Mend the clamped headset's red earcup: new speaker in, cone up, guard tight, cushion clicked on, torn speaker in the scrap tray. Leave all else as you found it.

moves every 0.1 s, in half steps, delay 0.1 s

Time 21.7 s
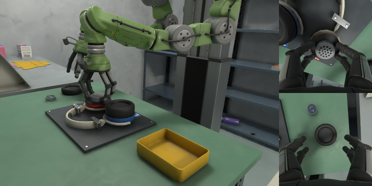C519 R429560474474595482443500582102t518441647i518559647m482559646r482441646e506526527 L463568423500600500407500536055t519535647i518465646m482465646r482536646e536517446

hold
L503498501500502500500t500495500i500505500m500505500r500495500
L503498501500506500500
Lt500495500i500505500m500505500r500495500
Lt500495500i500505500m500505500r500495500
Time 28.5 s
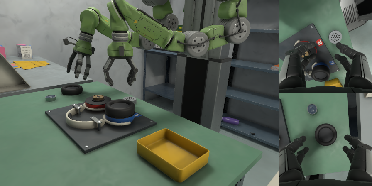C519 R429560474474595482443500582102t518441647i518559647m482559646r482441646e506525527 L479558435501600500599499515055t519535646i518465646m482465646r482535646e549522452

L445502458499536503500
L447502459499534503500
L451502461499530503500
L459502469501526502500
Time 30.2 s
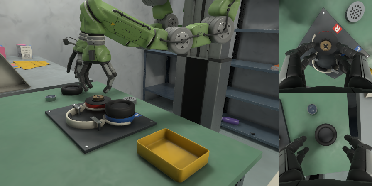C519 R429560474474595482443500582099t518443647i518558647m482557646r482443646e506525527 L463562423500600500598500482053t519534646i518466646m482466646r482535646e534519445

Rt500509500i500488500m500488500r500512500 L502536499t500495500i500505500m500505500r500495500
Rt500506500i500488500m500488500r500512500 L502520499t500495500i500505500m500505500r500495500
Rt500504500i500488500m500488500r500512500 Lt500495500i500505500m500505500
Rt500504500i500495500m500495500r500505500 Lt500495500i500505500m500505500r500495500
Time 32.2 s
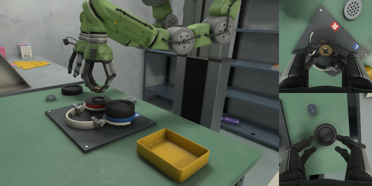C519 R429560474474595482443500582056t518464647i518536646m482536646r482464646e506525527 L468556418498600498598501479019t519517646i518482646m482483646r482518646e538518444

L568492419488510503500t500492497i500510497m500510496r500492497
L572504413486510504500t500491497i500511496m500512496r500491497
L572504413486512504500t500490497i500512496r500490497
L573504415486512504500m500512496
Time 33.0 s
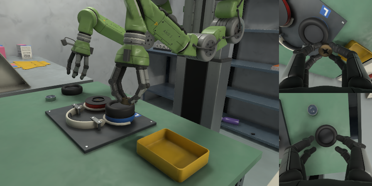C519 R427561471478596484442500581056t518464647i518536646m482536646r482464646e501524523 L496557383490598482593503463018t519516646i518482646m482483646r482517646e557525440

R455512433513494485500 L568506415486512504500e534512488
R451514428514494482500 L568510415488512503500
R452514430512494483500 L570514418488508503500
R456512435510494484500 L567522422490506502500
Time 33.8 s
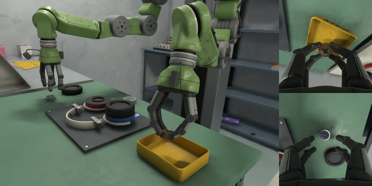C519 R411567447499600500436499577056t518464647i518536646m482536646r482464646e473508498 L519565354484595473589502455018t519516646i518482646m482483646r482517646e566530434

L509504496498500501500
R502500504 L504496503
hold
hold
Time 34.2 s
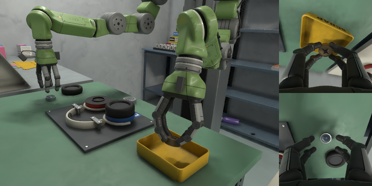C519 R410567445500600500436500576056t518464647i518536646m482536646r482464646e469506495 L521566352484595473589502455018t519516646i518482646m482483646r482517646e567530433

hold
hold
hold
hold
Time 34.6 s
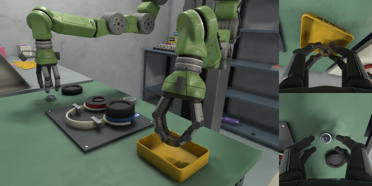C519 R410567445500600500436500576056t518464647i518536646m482536646r482464646e469506495 L521567352484595473589502455018t519516646i518482646m482483646r482517646e567530433

Lt499490496
hold
hold
R502516504t500505500i500495500m500495500r500505500 L499514503
R503532505 L499530503
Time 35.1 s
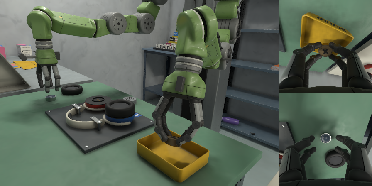C519 R410568445500600500436500576055t518464647i518535646m482535646r482465646e469506495 L521567352484595473589502455018t519516646i518482646m482483646r482517646e567531433

R503540505t500505500i500495500 L499536503
R502538504t500505500i500495500m500495500r500505500 L499532503
R504530503t500505500i500495500m500495500r500505500 L499524503
R504522503t500505500i500495500 L501518502
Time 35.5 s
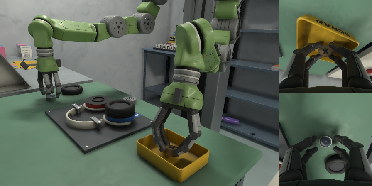C519 R410576445501600500436500577042t518471647i518529647m482529646r482471646e469510495 L520574352484595473589502455018t519516646i518482646m482483646r482517646e567533434

R501512502t500505500i500495500m500495500r500505500
Rt500505500i500495500m500495500r500505500 L502504504
Rt500505500i500495500
Rt500505500i500495500m500496500r500504500
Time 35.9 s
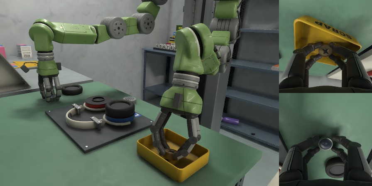C519 R410578445500600500436500576030t518478647i518523646m482524646r482476646e469510495 L520576352484595473589502455018t519516646i518482646m482483646r482517646e568534435

Rt500505500i500495500m500496500r500504500
Rt500505500i500495500m500496500r500504500
Rt500505500i500495500m500496500r500504500
Rt500500499i500499500m500501500r500504500 L503500501500498500500t499495498i500506498m500507498r500495498
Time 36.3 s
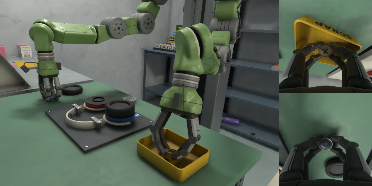C519 R410578445500600500436500576021t518482647i518519647m482521647r482480646e469510495 L520576352484595473589502455018t519516646i518482646m482483646r482517646e568534435

Rt500503499i500496499m500496499r500503499 L503500501500496500500t500501500i500501500m500501500r500499500
Rt500507497i500491497m500491497r500508497 L501500502500496500500i500499500m500499500r500501500
Rt500509497i500488496m500487496r500510496 Lt500501500i500498500m500499500r500502500
Rt500506498i500491497m500490497r500508498 L501498502t500502500i500498500m500498500r500502500
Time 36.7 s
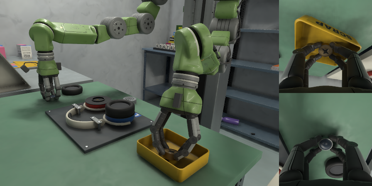C519 R410578445500600500436500576017t518484646i518517647m482519646r482482646e469510495 L520576352485595472590502457021t519518646i518480647m482481647r482519646e567534435

Lt500503500i500497500m500497500r500503500
R504494503i500492497r500508498 L501480502t500509500i500492500m500492499r500509500
R502488504r500508497 L501452506t499508500r500508500
R501474502 L498426514500498500500i500496500m500495500r500505500
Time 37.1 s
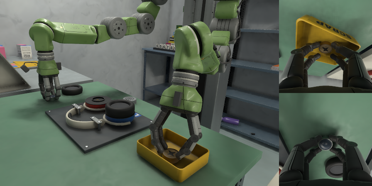C519 R410577445500600500436500576017t519484646i518517646m482519646r482481646e469510495 L520572352485595472590502457035t519526647i518474647m482475646r482526646e567532434

R501456502 L492412526502496499500i500499500
R509436500501498502500 L486418544504492498500
R522420494500496500500 L478442570508486498500
R543428484500490500500 L473468588510482498500
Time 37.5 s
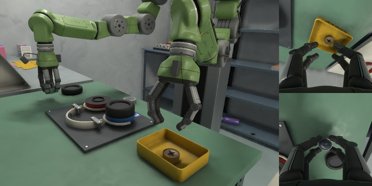C519 R412566445500600500435500576017t519484646i518517646m482519646r482482646e471506495 L517557361487596474592502462039t518527647i518473647m482473647r482527646e566528436

R573454472500484500500t500507498i500490496m500490497r500510497 L469488599513478499500
R596482464502478499500t500508497i500489495m500489496r500511496 L468498601513478499500
R603494460502478499500i500488495m500488496r500512496 L468502601513476499500
R602498459501478497500 L469502599513478499500
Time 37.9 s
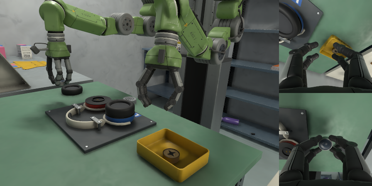C519 R429560438499600500425499566015t519485646i518516646m482518646r482482646e481506495 L511555380491597479597504477039t518527647i518473647m482473647r482527646e565527443

R600500459499478498500t499506498i500491497m500491497r500510496 L471500593513478499500
R600500459499476498500t499507498i500490497m500490497r500512496e527508496 L475500583510482498500e499486522
R601500461500476500500t499506498i501491497m501491497r501510496 L479500568508486498500
R597502463500478500500t499505498i501493497m501493497r501508497 L486500546506490499500
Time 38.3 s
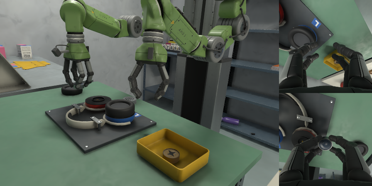C519 R449560430500600500415500553016t519485646i518516646m482518646r482482646e491508494 L506555397495599485599503490039t518527647i518473647m482473647r482527646e565525448

R588508467500482500500r501508497 L495502522
R565514474499486498500i501492497m501492497r501509497
R540526486499490498500i501492498m501492498r501508498
R517524494
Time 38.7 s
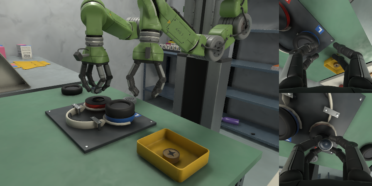C519 R462562424500600500410499544016t519484646i518517646m482519646r482482646e496510493 L505556400496599486600503493039t518527647i518473647m482473647r482527646e565525449

hold
R501500502
hold
hold
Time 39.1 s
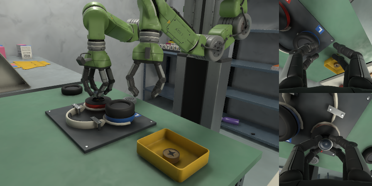C519 R464565424500600500410500543016t519484646i518517646m482519646r482482646e497512493 L505556400496599486600503492039t518527647i518473647m482473647r482527646e565525449

R500506500e497512495
R500514500
R498516501
R499510503i501492497m501492497r501508497
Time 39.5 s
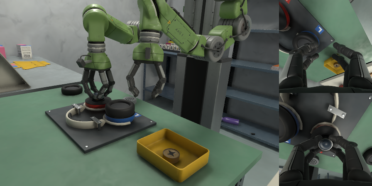C519 R463567423500600500410500543016t519484646i518517646m482519646r482482646e497514492 L505556400495599486600503492039t518527647i518473647m482473647r482527646e565526449

R501508502
R502508504
R502506504t499506498i501491497m501491498r501510497
Rt499507498i501490496m501490497r501511496
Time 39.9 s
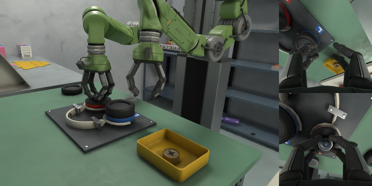C519 R463568423500600500410500543016t519484646i518516646m482518646r482482646e497514492 L505556400495599486600504492039t518527647i518473647m482473647r482527646e565526449

Ri501488496m501488497r501512496
Rt499507497i501488496m501488496r501512496
R501498502500500500500i501489496m501488496r501512496
Ri501489496m501489496r501512496
Ri501489496m501489496r501512496
Ri501489496m501489496r501512496
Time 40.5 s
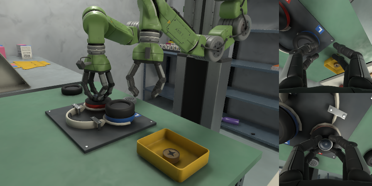C519 R463568423500600500410500543016t519484646i518516646m482518646r482482646e497514492 L505556400496599486600503492039t518527647i518473647m482473647r482527646e565526449

Rt499506498i501491497m501490497r501510497 Lt500502500i500498500m500498500r500502500
R502502504500498500500t500503499i501496499m501496499r501504499 Lt500507500i500492500m500492500r500508500
R500504504500496500500t500499500i500501500m500501500r500499500 Lt500512500i500487500m500487500r500513500
R500504504502496499500t500499500r500499500 Lt500513500i500486500m500486500r500514500
Rt500498500i500502500m500502500r500498500
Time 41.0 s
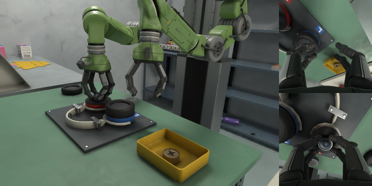C519 R463568423500600500409500542018t519483646i518517646m482519646r482480646e497514492 L505556400495599486600504492060t518538647i518462647m482462647r482538646e565526449

Rt500498500i500503500m500503500r500498500
R502500504t500495500i500506500m500505500r500495500
R498478510498500501500t499487500i500514501m500511500r500488501
R492452517499504503500t499483500i500521500m500515500r500481500
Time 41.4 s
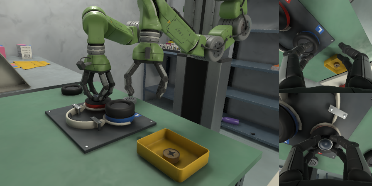C519 R463568423500600500409500541025t519479646i518520646m482523646r482477646e497514492 L505556400495599486600503492069t518543647i518457647m482457647r482543646e565526449

R475448541494512505500t500482500i500520500m500518500r500481500
R457468569491520509500t500483500i500518500m500519500r500482500 L501498506
R444492588489526510500t500483500i500517500m500519500r500483500 L492498530502494499500
R440504593489528510500t500483500i500517500m500519500r500482500 L481498562506486499500
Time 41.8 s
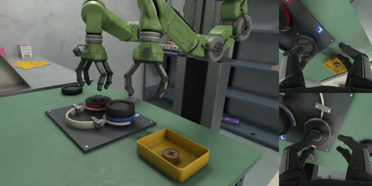C519 R457560433495600495413498550070t519457646i518543646m482543646r482456646e497514499 L505556400496599486600503493069t518543647i518457647m482457647r482543646e565526449

R438512593489528510500t500482500i500518500m500519500r500481500 L472500591510480498500
R440514593488526512500t500485500i500515500m500515500r500485500 L467502604513476499500
R442514592488526512500t500491500m500508500r500492500 L464504612514474498500
R443512591488526512500 L464506612513476499500
